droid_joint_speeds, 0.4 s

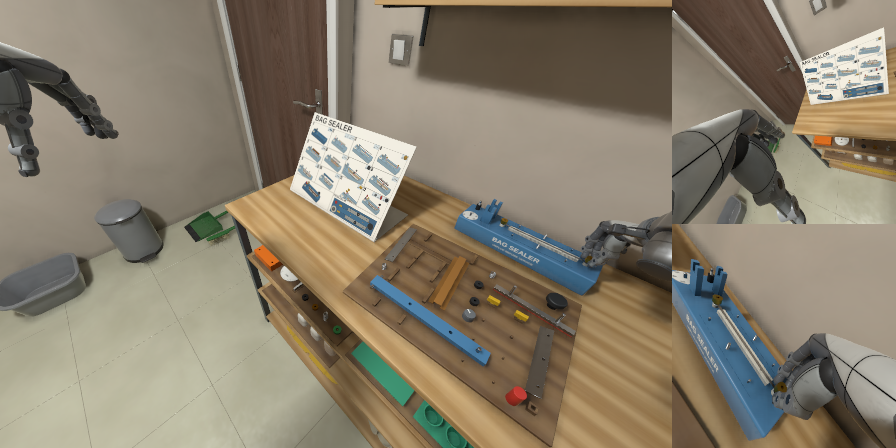R joints 39 93 -60 103 54 -42 63, 616 -602 85, 2 -1 -100, 94 -34 2, 9, tips 16 37 134, 25 63 135, 6 60 134, -11 46 60. L joints 57 112 -22 131 102 -76 48, 472 398 414, 0 0 -100, -100 0 0, 104, tips 9 10 133, 25 -112 135, 6 -113 135, -11 -113 131. Torso joints 662. Base. Camera 138 4 571, 76 5 -65, 6 -100 0

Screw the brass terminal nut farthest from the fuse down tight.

[0.35, -0.50, -0.01, -0.15, -0.11, -1.77, 1.69, 1.00, -0.002, 0.000, -0.001, 0.000, 0.000, 0.000, 0.000, 0.000, 0.000, 0.000, 0.000, 0.000, 0.01, -0.02, 0.01, -0.01, 0.00, -0.03, 0.00, 0.00, 0.000, 0.000, 0.000, 0.000, 0.000, 0.000, 0.000, 0.000, 0.000, 0.000, 0.000, 0.000, -0.005, 0.000, 0.000, 0.000]
